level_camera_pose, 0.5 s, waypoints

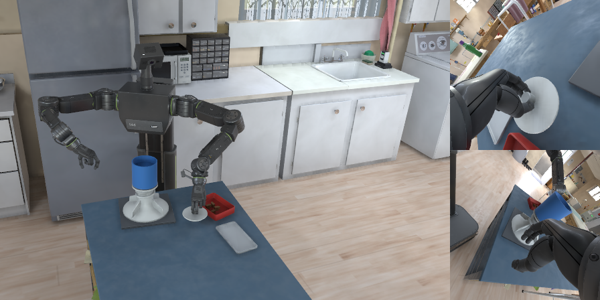R -575 999 1774, 0 100 0, 100 0 5, 44, tips 13 11 105, 20 68 105, 6 68 105, -8 33 56, -18 33 50. L -83 1131 1652, 0 100 0, 1 0 100, 16, tips 13 -27 104, 19 -56 105, 4 -54 104, -8 -33 50, -17 -33 45. Base. Camera 1202, 2 45 89, 100 -4 0
R356750694500600500600500505044t500500500i500500500m500500500r500500500l500500500 L479783663500600500501500600016t500500500i500500500m500500500r500500500l500500500 B500500500

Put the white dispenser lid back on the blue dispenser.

L465744668500600501501499600001t504472487i498518493m500515493r500499498l500499499
